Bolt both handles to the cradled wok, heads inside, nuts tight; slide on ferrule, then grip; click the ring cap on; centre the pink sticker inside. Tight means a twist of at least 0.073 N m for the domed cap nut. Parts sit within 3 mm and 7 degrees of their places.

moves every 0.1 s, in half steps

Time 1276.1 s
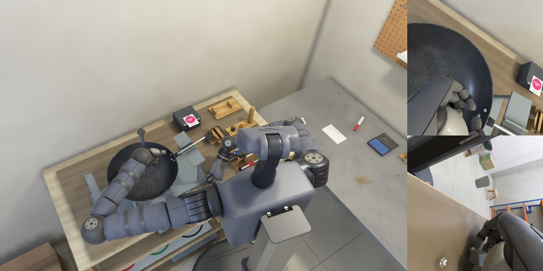C552 R512872464448586498497496400000t517536607i519555608m506543574r490540566l478539559e603793487 L457811463569554548571437469003t518467606i518439607m507457574r490460566l479461560e414770356

Rm500500497r500500497l501500497
R500502500t501503499i501497499m500500497
Rm500500497r500500497
Rm500500497l500501498
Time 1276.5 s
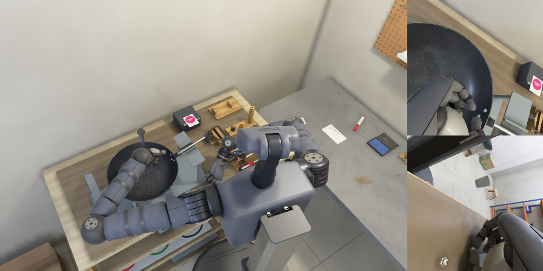C552 R512872464448586498497496400000t518536606i519554608m506543571r490540563l479539556e603793487 L457811463569554548571437469003t518467606i518439607m507457574r490460566l479461560e414770356

Rt500503499i500497499m500500497r500501498
Rm500501498
Rr500501498
hold
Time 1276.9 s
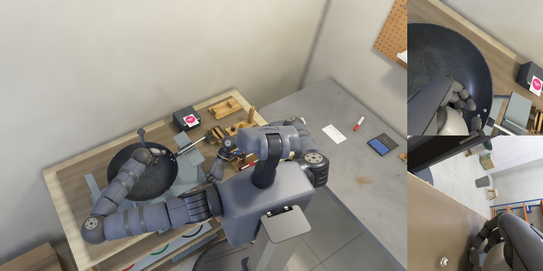C552 R512872464448586498497496400000t517536606i519554608m506544568r490541561l479540555e603793487 L457811463569554548571437469003t518467606i518439607m507457574r490460566l479461560e414770356

R500500500
R500498500
R500496500
R500494500
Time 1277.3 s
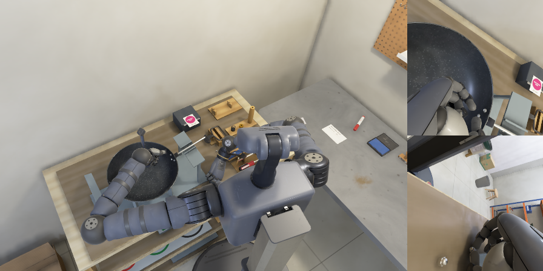C552 R512872464448586498497496400000t517536606i519554608m506544568r490541560l479540555e603793488 L457811463569554548571437469003t518467606i518439607m507457574r490460566l479461560e414770356

R500492500
R500492500
R500494500
hold
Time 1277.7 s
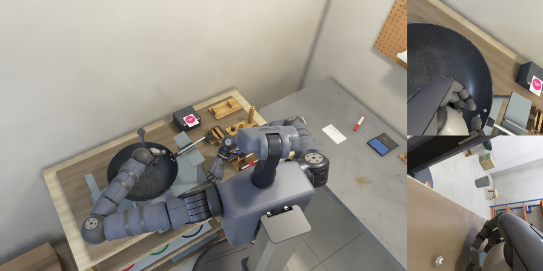C552 R512870464448586498497496400000t517536606i519554608m506544568r490541560l479540555e604792488 L457811463569554548571437469003t518467606i518439607m507457574r490460566l479461560e414770356

hold
hold
R503500497500496496500
R507500494501492492500
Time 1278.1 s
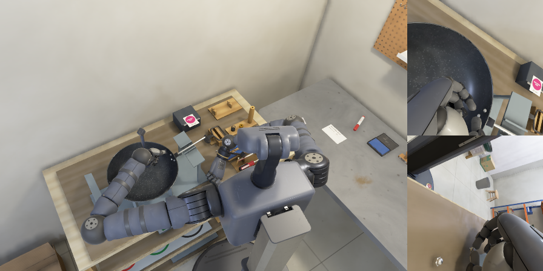C552 R512870463450587497499496400000t517536606i519554608m506544568r490541560l479540555e603792488 L457811463569554548571437469003t518467606i518439607m507457574r490460566l479461560e414770356

R510498493501488487500
R513498491501484483500
R512500488502484481500
R512500488502484481500
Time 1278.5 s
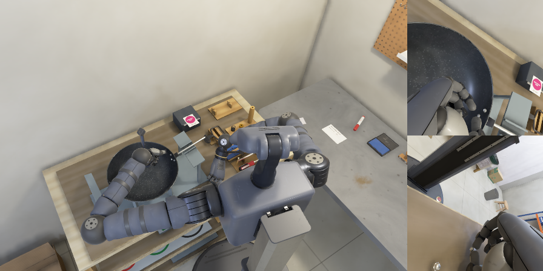C552 R515870461462592494510497401000t517536606i519554608m506544568r490541560l479540555e598788489 L457811463569554548571437469003t518467606i518439607m507457574r490460566l479461560e414770356

R511500490501486483500
R510502493501488487500
R506504496501494492500
R501506498
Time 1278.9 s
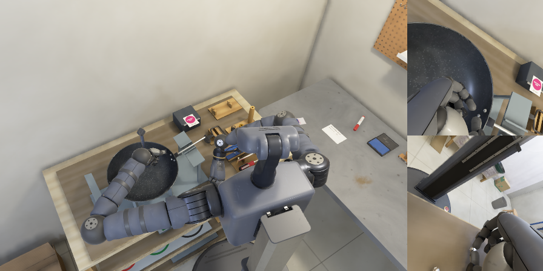C552 R517871460470595492516497401000t517536606i519554608m506544568r490541560l479540555e592786489 L457811463569554548571437469003t518467606i518439607m507457574r490460566l479461560e414770356

R500506500
R501506498
R500506500
R500504500
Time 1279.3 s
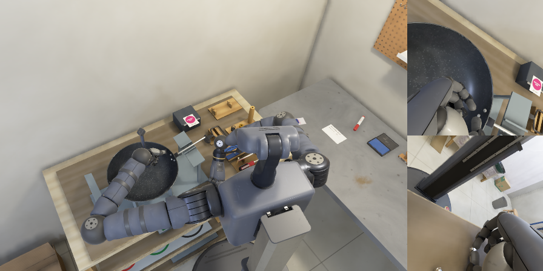C552 R517872460470595492516497401000t517536606i519554608m506544568r490541560l479540555e592787489 L457811463569554548571437469003t518467606i518439607m507457574r490460566l479461560e414770356

hold
hold
Rt500501499i500499499
Rt501500500i500499500
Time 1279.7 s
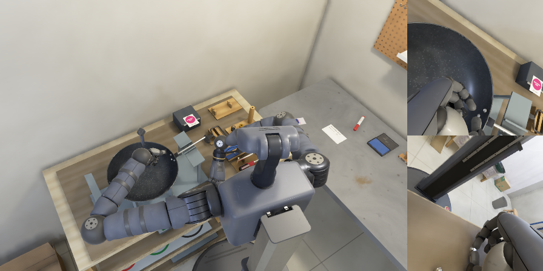C552 R517872460470595492516497401000t517536606i519554608m506544568r490541560l479540555e592787489 L457811463569554548571437469003t518467606i518439607m507457574r490460566l479461560e414770356

R500502500t500498500i500502500
Rt500497500i500503500
Rt500495501i500505500
Rt500496500i499504500
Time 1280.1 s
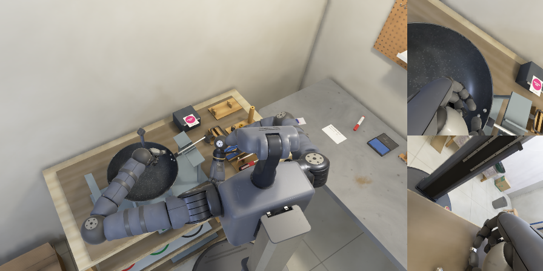C552 R517873460470595492516497401004t517532607i519557608m506544568r490541560l479540555e592787489 L457811463569554548571437469003t518467606i518439607m507457574r490460566l479461560e414770356

Rt499500500i499504501
Rt500502500
Rt500502500
hold
hold
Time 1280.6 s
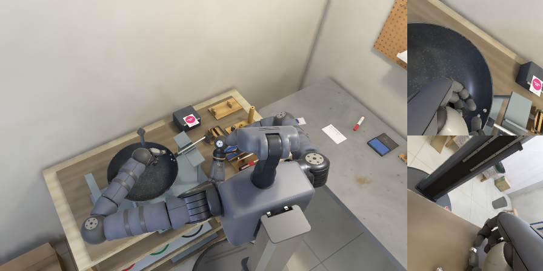C552 R517873460470595492516497401003t517533606i518559608m506544568r490541560l479540555e592788489 L457811463569554548571437469003t518467606i518439607m507457574r490460566l479461560e414770356

R500496500t500498500i499506500m500500502r500500502l500500502
R500492500
R500484500i499503500m500500502l500500503
R502476501i500499500m500499505r499500502
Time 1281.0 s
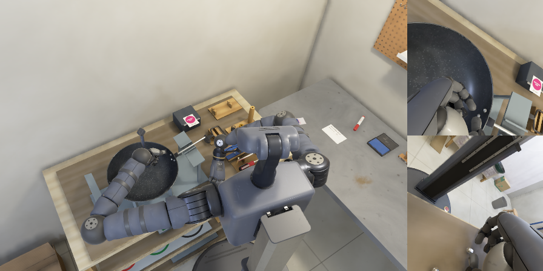C552 R517870460470595492516497401008t517531606i517565608m506544570r490541562l479540557e592786489 L457811463569554548571437469003t518467606i518439607m507457574r490460566l479461560e414770356

R502466501497506503500l500500502
R500460500491516505500m500500502r500500502
R502468501482538510500m500500501r500500502l500499501
R506480501472558514500r500500502
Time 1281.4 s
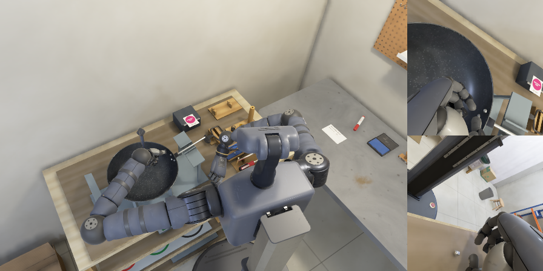C552 R517863460463592490496488401007t517531606i518563608m507543573r490541564l478540559e600785490 L457811463569554548571437469003t518467606i518439607m507457574r490460566l479461560e414770356

R508488501467568514500
R505490502465570510500r500499501l501500501
R504492502462572507500r500499501
R504494502461572504500
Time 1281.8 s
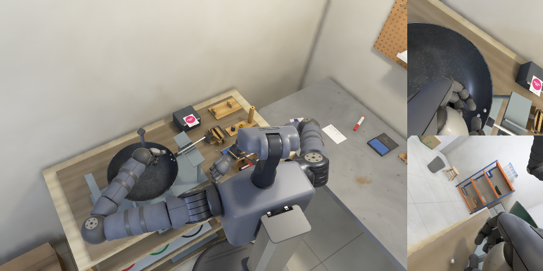C552 R518861460452587489449461423007t517531606i518563608m507543574r490540566l479539560e620793485 L457811463569554548571437469003t518467606i518439607m507457574r490460566l479461560e414770356

R504494502460570502500
R502496501459568499500
R503496499458568496500
R502498501459568493500
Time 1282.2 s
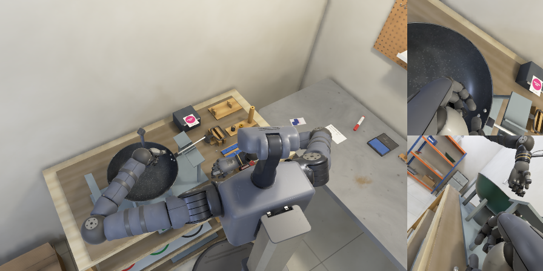C552 R518859460448584488420446474007t517531606i518563608m507543574r490540566l479539560e633799477 L457811463569554548571437469003t518467606i518439607m507457574r490460566l479461560e414770356

R501498503460570491500
R500500500461570489500
R500502500460568486500
R500502500461568485500
